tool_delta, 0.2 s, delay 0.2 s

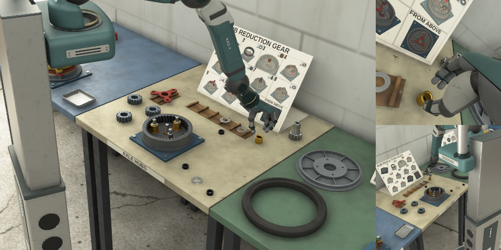R 286 1030 1604, -1 100 -1, 94 1 35, 33, tips 15 23 125, 24 71 125, 7 71 125. Base. Camera 1084, 2 54 84, 100 -3 0

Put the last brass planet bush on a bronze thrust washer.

R498502504499500501500t500500500i500501500
